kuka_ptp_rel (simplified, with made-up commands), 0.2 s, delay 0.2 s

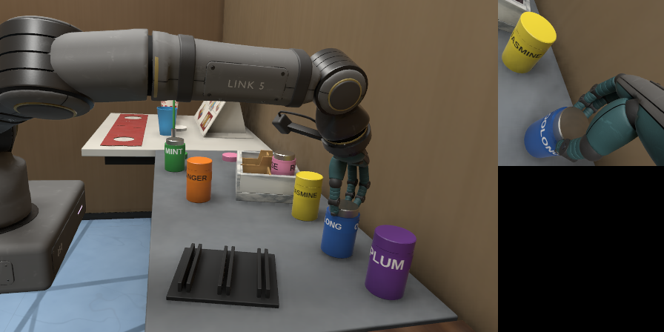R joints 57 68 76 63 -43 58 -37, 614 -136 85, 0 0 -100, 83 55 0, 39, tips 13 12 105, 18 64 106, 3 64 105. Torso joints 476. Base. Camera 333 -606 293, 24 93 -29, 97 -23 7

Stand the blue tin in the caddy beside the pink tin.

PTP_REL {A1 -1.87, A2 -3.46, A3 1.02, A4 -1.03, A5 1.60, A6 2.69, A7 1.72}
GRIP(23.5)
